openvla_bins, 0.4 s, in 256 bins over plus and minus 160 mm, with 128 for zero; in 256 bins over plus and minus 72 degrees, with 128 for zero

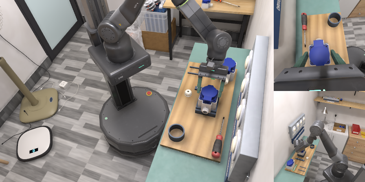R 312 4 1015, -4 90 43, -92 -20 34, 78. Base. Camera 1750, -15 -63 -77

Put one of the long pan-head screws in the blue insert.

119 96 114 135 118 116 129 128 128 128
